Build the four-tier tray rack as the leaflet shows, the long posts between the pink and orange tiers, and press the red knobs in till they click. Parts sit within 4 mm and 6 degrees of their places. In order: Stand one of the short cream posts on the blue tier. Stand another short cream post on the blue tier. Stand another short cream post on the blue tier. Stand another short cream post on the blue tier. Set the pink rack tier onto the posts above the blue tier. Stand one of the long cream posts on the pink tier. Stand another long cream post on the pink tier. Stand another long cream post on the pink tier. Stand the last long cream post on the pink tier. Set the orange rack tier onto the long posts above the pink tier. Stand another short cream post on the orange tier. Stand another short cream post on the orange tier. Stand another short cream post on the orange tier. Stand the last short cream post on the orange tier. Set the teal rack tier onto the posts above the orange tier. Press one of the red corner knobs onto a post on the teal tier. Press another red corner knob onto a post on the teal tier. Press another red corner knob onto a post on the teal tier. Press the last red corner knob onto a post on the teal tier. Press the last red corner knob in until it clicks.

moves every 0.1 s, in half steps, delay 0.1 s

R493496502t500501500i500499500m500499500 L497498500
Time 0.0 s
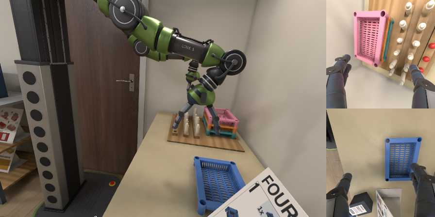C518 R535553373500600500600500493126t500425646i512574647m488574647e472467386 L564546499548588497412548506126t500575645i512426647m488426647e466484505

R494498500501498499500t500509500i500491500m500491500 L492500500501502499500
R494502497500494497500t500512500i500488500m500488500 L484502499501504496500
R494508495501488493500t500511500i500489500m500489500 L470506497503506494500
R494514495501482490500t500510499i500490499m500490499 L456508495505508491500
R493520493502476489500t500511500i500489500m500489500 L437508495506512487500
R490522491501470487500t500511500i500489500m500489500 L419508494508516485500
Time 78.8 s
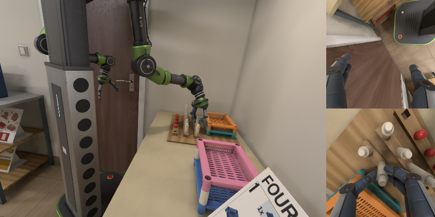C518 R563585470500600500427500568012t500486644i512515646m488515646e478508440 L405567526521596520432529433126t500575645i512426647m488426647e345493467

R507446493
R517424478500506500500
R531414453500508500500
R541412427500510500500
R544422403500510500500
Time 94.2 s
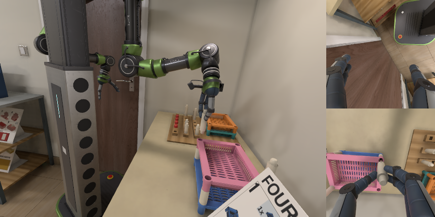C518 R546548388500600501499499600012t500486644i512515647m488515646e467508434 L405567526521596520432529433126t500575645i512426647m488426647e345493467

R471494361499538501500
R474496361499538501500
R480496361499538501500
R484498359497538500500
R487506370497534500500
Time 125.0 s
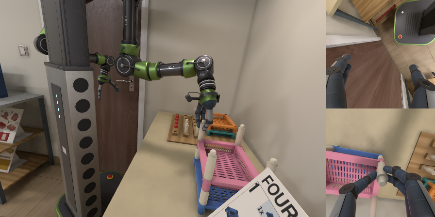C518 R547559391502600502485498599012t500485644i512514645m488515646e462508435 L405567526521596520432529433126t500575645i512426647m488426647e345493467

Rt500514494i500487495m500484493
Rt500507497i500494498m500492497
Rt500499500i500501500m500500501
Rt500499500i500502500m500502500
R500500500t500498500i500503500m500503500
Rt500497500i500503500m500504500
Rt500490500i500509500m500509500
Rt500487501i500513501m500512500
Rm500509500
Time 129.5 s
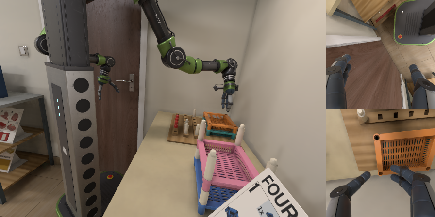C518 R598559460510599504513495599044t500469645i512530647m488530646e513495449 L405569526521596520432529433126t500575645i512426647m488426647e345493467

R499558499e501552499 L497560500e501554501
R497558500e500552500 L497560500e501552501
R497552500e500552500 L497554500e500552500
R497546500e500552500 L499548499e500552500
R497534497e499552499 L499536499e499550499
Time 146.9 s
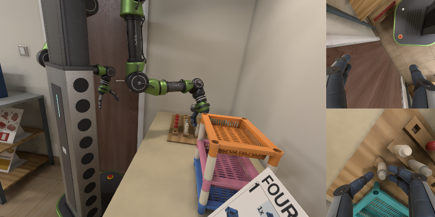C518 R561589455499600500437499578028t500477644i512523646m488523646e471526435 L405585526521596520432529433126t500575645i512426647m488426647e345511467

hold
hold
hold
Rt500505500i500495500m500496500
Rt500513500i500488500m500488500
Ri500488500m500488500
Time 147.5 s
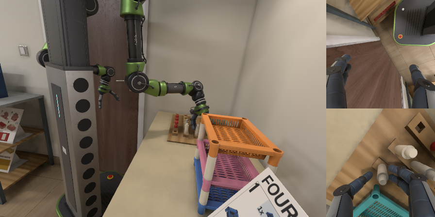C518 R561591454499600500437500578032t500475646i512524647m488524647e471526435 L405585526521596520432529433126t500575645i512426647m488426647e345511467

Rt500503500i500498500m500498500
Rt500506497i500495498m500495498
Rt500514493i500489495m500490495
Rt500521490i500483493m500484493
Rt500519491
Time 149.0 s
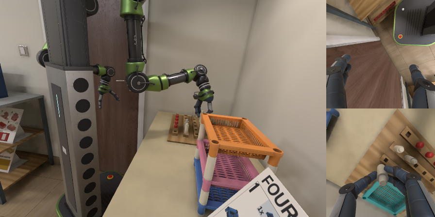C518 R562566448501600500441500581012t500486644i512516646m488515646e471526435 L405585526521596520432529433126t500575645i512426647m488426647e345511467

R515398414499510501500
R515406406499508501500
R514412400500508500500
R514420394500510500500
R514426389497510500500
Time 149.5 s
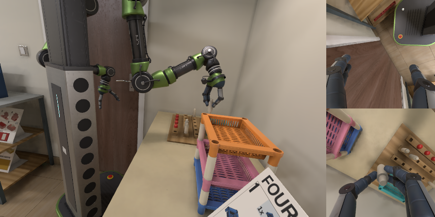C518 R566545430500600501447500585012t500486644i512516646m488515646e479525435 L405585526521596520432529433126t500575645i512426647m488426647e345511467

R512434385497510500500
R512440382497508500500
R512448379500508500500
R510454375500510500500
R510462372500510500500
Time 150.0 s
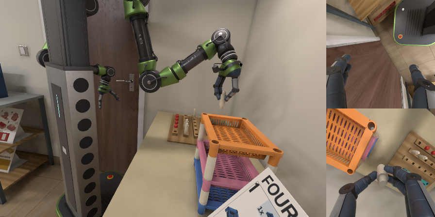C518 R569530405500600501453500588012t500486644i512516646m488515646e490523430 L405585526521596520432529433126t500575645i512426647m488426647e345511467

R511466370497510500500
R510472369497508500500
R510478369499508499500
R510484369499510499500
R510488369499510499500
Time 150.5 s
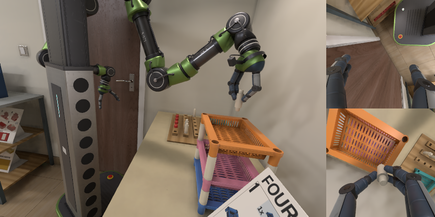C518 R572524377500600501459499591012t500486644i512516646m488515646e501519419 L405585526521596520432529433126t500575645i512426647m488426647e345511467

R511494368499510499500
R511498368499508499500
R511502368499508499500
R512508373499510499500
R510520393
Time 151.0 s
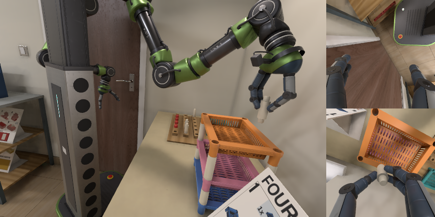C518 R575523348500600501465499594012t500486644i512516646m488515646e508512405 L405585526521596520432529433126t500575645i512426647m488426647e345511467

R508532419497506500500
R505534453t500516493m500485494
R502528480
hold
hold
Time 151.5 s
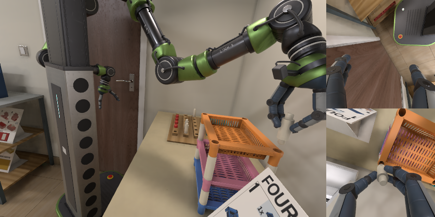C518 R577529331500600500469499595012t500486644i512516646m488515646e510508398 L405585526521596521432529433126t500575645i512426647m488426647e345511467

R497500503
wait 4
R497498503
hold
hold
hold
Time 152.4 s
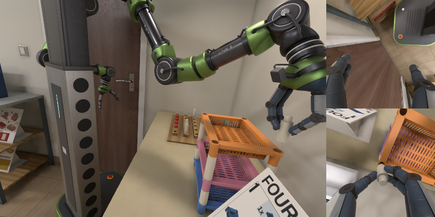C518 R577530331500600500469500595012t500486644i512516646m488515646e510508398 L405585526521596521432529433126t500575645i512426647m488426647e345511467

R500508503504500501500i500482492
R500518503509500502500
R499526501
R500528500
R500528500
R499526501
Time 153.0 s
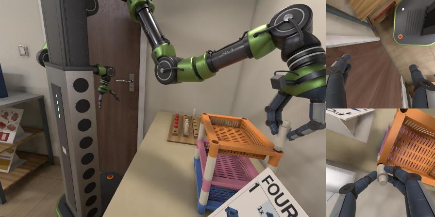C518 R577534331499600504469496595012t500486644i512515646m488515646e510508398 L405585526521596521432529433126t500575645i512426647m488426647e345511467

hold
hold
R499502501
hold
hold
R499498501
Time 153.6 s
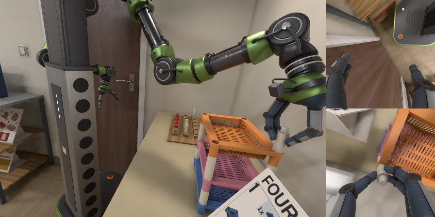C518 R577537331499600504469496595012t500486644i512515646m488515646e509508398 L405585526521596521432529433126t500575645i512426647m488426647e345511467

hold
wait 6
Rt500511496i500487495m500489496
Rt500503499i500496499m500497499
Rt500499500i500501500m500501500
Rt500498500i500502500m500502500
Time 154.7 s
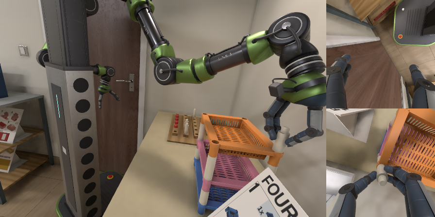C518 R577537331499600504469496595014t500485644i512516646m488515646e509508398 L405585526521596521432529433126t500575645i512426647m488426647e345511467

Rt500497500i500503500m500503500
Rt500496500i500504500m500504500
Rt500486500i500513500m500513500
Ri500511500
Rt500491501
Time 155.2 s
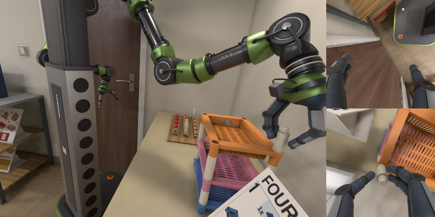C518 R577537331499600504469496595032t500475645i512525646m488524646e509508398 L405585526521596521432529433126t500575645i512426647m488426647e345511467

Rt500496501m500503501
R499492501
R499474501
R499450504
R497430519
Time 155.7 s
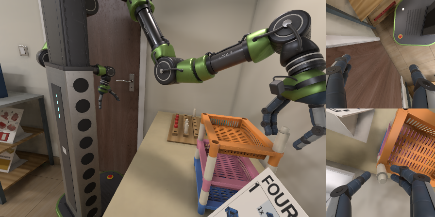C518 R577535331499600504469496595044t500469646i512530646m488530647e509508398 L405585526521596521432529433126t500575645i512426647m488426647e345511467

R491426540500498500500
R484448577500494500500
R476480608500492500500
R472506628500490500500
R468518632500490500500
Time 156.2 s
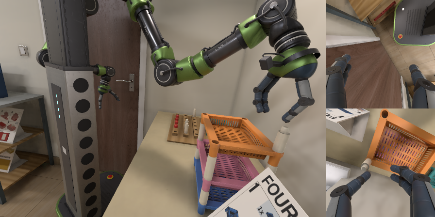C518 R574525345499600503466497594044t500469646i512530646m488529647e509510402 L405585526521596521432529433126t500575645i512426647m488426647e345511467

R468526632500490500500
R466530631501490501500
R466534628501490501500
R464538627501490501500
R463540628500490500500
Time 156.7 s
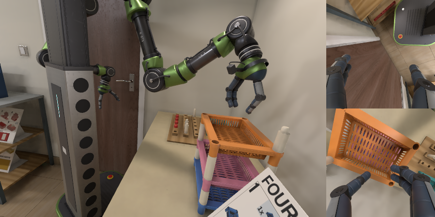C518 R568531373499600502459497591044t500469646i512530646m488529647e497520418 L405585526521596521432529433126t500575645i512426647m488426647e345511467

R464542627500492500500
R463546625500492500500
R464548624500490500500
R464550621501490499500
R464552621501490499500
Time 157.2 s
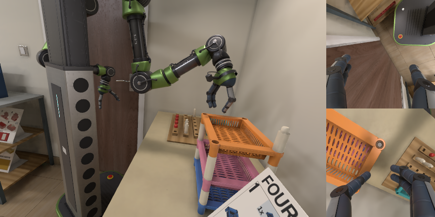C518 R560542403499600501452499588044t500469646i512530646m488529647e477526432 L405585526521596521432529433126t500575645i512426647m488426647e345511467

R465556619500490500500
R465558619500490500500
R465560617500490500500
R467564615501490499500
R467566615503490500500
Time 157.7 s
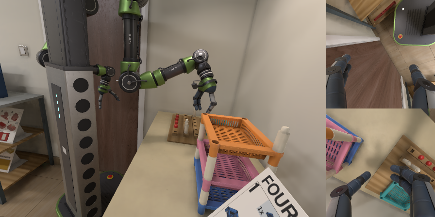C518 R553553427500600500446500584044t500469646i512530646m488529647e464526433 L405585526521596520432529433126t500575645i512426647m488426647e345511467

R466568612501490501500
R468570611500490500500
R470572605500490500500
R475574588
R481572563503494500500
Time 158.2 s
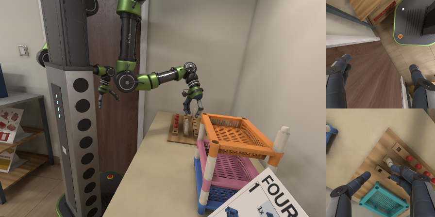C518 R546568450500600499440500580044t500469646i512530646m488529647e458526430 L405585526521596520432529433126t500575645i512426647m488426647e345511467

R489556536
R494536516
R499518504
hold
hold
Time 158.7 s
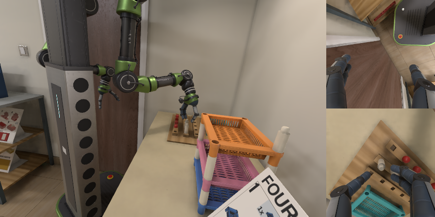C518 R544578457500600500439500579044t500469646i512530646m488529647e458526429 L405585526521596520432529433126t500575645i512426647m488426647e345511467

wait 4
R500500497
hold
hold
hold
R500516500t500505500i500495500m500496500
R500536500
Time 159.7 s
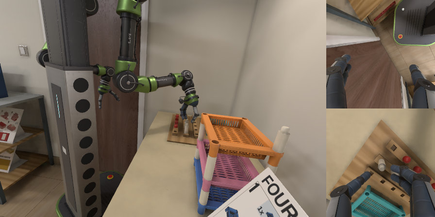C518 R545578457500600501439499579043t500469646i512530646m488529647e458526429 L405585526521596520432529433126t500575645i512426647m488426647e345511467

R500556500499500499500t500502499i500499500m500498499
R500564500t500508498i500494499m500492498
R500554500t500501500i500499500m500499500
R500538500500500500500
hold
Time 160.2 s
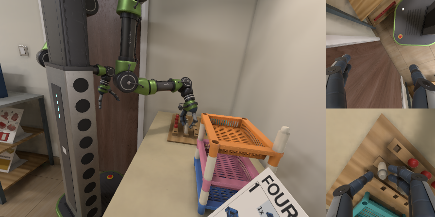C518 R545589457500600500439500579030t500476644i512524646m488523646e459526429 L405585526521596520432529433126t500575645i512426647m488426647e345511467

hold
hold
hold
Rt500508500i500492500m500491500
Rt500512500i500489500m500488500
Rt500512500i500489500m500488500
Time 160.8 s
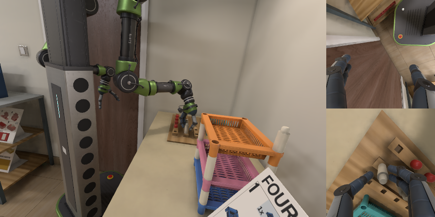C518 R545591457500600500439500579026t500478645i512522646m488521647e459526429 L405585526521596520432529433126t500575645i512426647m488426647e345511467

Rt500502499i500498499m500498499
Rt500508496i500494497m500494497
Rt500515492i500488495m500488494
R499500499t500520491i500485494m500484494
Rt500518492m500486495
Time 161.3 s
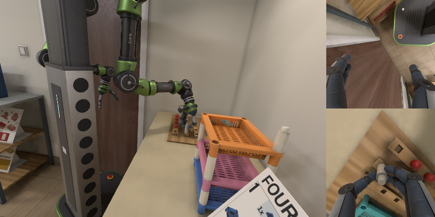C518 R545591457500600500439500579012t500486644i512516646m488514645e459526429 L405585526521596520432529433126t500575645i512426647m488426647e345511467

R499490499i500484494
R499474499t500516493
R498446496500504500500
R500418492500510500500
R497396479500516500500
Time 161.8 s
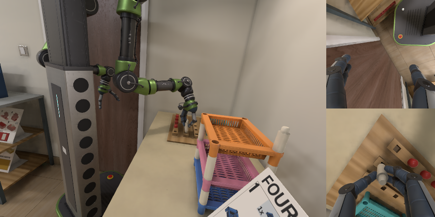C518 R545585456500600500440500580012t500486644i512516646m488514646e458526429 L405585526521596520432529433126t500575645i512426647m488426647e345511467

R495384463500520500500
R490384442499522501500
R483390426499524501500
R477402409499524501500
R470412398499524501500
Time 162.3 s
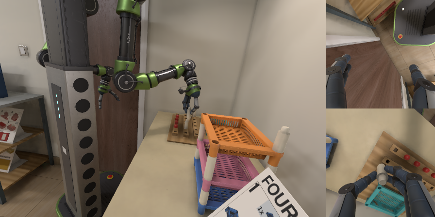C518 R543561446500600500453500588012t500486644i512516646m488514646e457526429 L405585526521596520432529433126t500575645i512426647m488426647e345511467

R464424390499524501500
R462432383497524500500
R462440380497524500500
R464446376497524500500
R465452374499524501500
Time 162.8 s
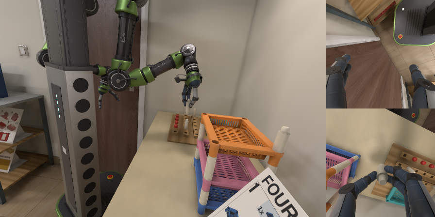C518 R535544419500600501471500596012t500486644i512516646m488514646e452525433 L405585526521596520432529433126t500575645i512426647m488426647e345511467

R468456371499522501500
R473460368497522500500
R477464367497524500500
R483466366497524500500
R487468365497524500500
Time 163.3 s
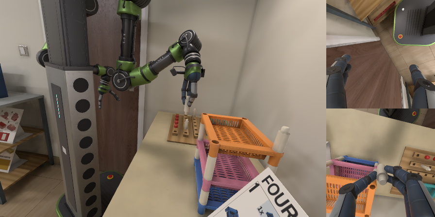C518 R529536394500600501486499599012t500486644i512516646m488514646e457526437 L405585526521596520432529433126t500575645i512426647m488426647e345511467

R494468363497524500500
R501470361499524501500
R511470362499524501500
R520472364499524501500
R529474365497524500500
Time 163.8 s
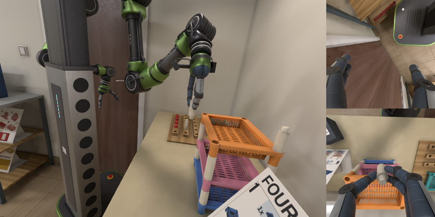C518 R530530365500600501504499600012t500486644i512516646m488514646e475526427 L405585526521596520432529433126t500575645i512426647m488426647e345511467

R538474368497524500500
R540484380497522500500
R538500400497518500500
R530514430497512500500i500483493
R518520462
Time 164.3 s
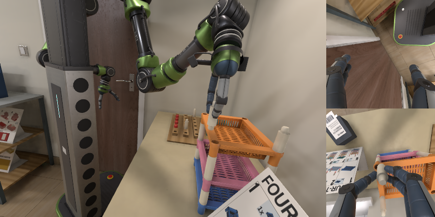C518 R538528338500600501520499598012t500486644i512516646m488514646e492519407 L405585526521596521432529433126t500575645i512426647m488426647e345511467

R506518487
hold
hold
hold
hold
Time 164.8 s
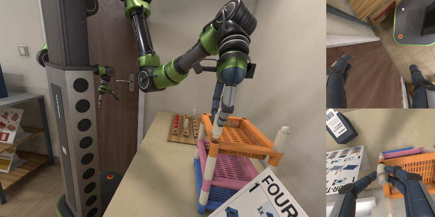C518 R539530336500600500521500598012t500486644i512516646m488514646e492519407 L405585526521596521432529433126t500575645i512426647m488426647e345511467

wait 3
R497496503
Rt500515494m500486494
R497498503
hold
hold
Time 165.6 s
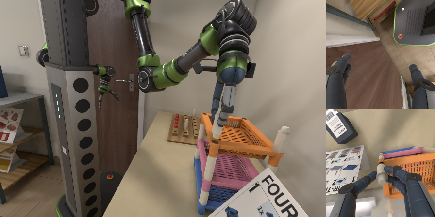C518 R539530336500600500521500598012t500486644i512516646m488513646e492519407 L405585526521596521432529433126t500575645i512426647m488426647e345511467

hold
R499502501503500500500
R499508501504502498500
R501514501504502498500
R501516501504500498500
R501520501
R499524501501500499500
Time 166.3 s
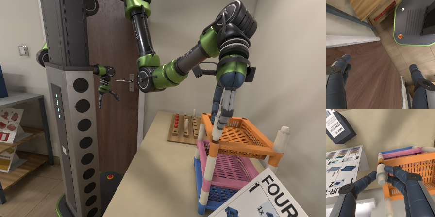C518 R539532336501600502522498598012t500486644i512516646m488513646e492519407 L405585526521596521432529433126t500575645i512426647m488426647e345511467

R499524501
R499520501
R499512501
hold
hold
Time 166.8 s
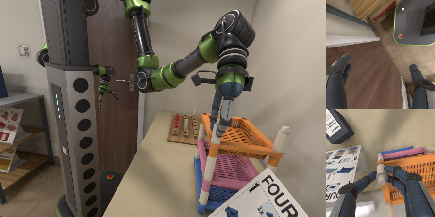C518 R539537336501600503522497598012t500486644i512516646m488513646e490520408 L405585526521596521432529433126t500575645i512426647m488426647e345511467

Rt500512496i500487495m500490497
Rt500504499i500495499m500497499
Rt500499500i500501500m500501500
Rt500498500i500502500m500502500
Rt500497500i500503500m500503500
R499502501t500496500i500504500m500504500
Rt500487500i500513500m500515500
Rt500488501i500511500m500513500
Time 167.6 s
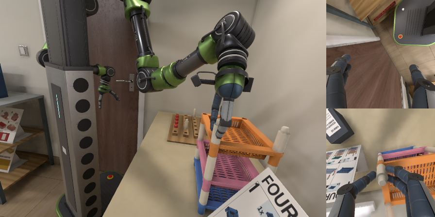C518 R539537336501600503522497598019t500482644i512519646m488517646e490520408 L405585526521596521432529433126t500575645i512426647m488426647e345511467

Rt500490501i500507500
hold
R499494501i500501500
R499474501
R499450504
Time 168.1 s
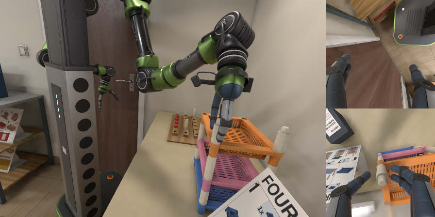C518 R539537336501600503522497598043t500469645i512529646m488530646e490520408 L405585526521596521432529433126t500575645i512426647m488426647e345511467

R501426514500496500500
R504418528500492500500
R511442563500484500500
R514476598500478500500
R514508622500474500500
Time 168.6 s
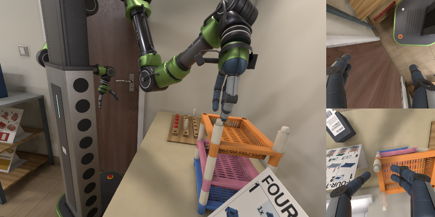C518 R540524341501600503517497598044t500469645i512530646m488530646e494518406 L405585526521596521432529433126t500575645i512426647m488426647e345511467

R510522630500472500500
R507530630500470500500
R506532629500470500500
R504536627500470500500
R503538626500472500500
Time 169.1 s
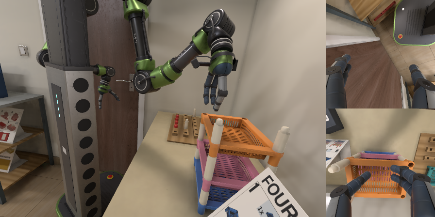C518 R543528368500600502496498600044t500469645i512530646m488530646e485524422 L405585526521596521432529433126t500575645i512426647m488426647e345511467

R501540627501472499500
R501540627501470499500
R500542626501470499500
R501544625500470500500
R500546623501472501500
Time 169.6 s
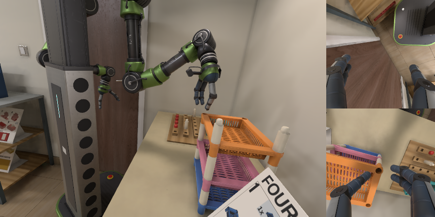C518 R544537395500600501475499597044t500469645i512530646m488530646e469526433 L405585526521596521432529433126t500575645i512426647m488426647e345511467

R500548623503472500500
R500550623501472499500
R501550622501470499500
R502552623501470499500
R504552622503470500500
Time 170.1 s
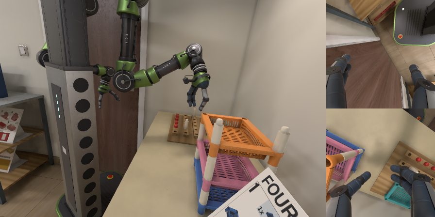C518 R544547422500600500454500589044t500469645i512530646m488530646e457526433 L405585526521596521432529433126t500575645i512426647m488426647e345511467

R504556622501472501500
R505556620501472501500
R505558620501472499500
R506560619501470499500
R506562619501470499500
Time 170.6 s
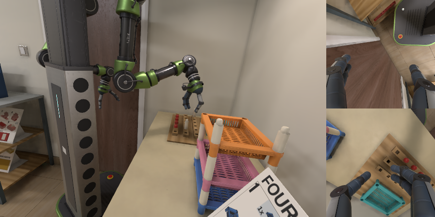C518 R545561451500600500434500576044t500469645i512530646m488530646e458526429 L405585526521596520432529433126t500575645i512426647m488426647e345511467

R509562613503472500500
R508566593503476500500
R507564568503484500500
R503552538500490500500
R502536518
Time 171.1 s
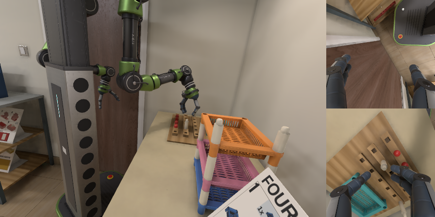C518 R546573470500600500423500563044t500469645i512530646m488530646e463526431 L405585526521596520432529433126t500575645i512426647m488426647e345511467

hold
R500508500503500500500
hold
R499500499
hold
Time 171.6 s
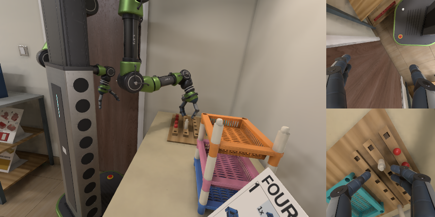C518 R547578472500600500421500562044t500469645i512530646m488530646e464526432 L405585526521596520432529433126t500575645i512426647m488426647e345511467

hold
hold
hold
R500500497
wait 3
R501516499t500504500i500497500m500497500
R501536499t500505500i500496500m500496500
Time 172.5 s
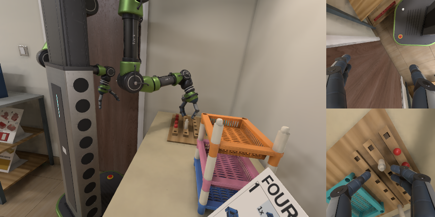C518 R547578472500600500421500562044t500469645i512530646m488530646e464526431 L405585526521596520432529433126t500575645i512426647m488426647e345511467

R500556500t500504500i500496500
R500564500t500503499i500498500m500499500
R500554500t500508498i500494499m500495499
R499536499499500499500t500502500i500499500m500499500
R499518499t500505499i500496499m500496499
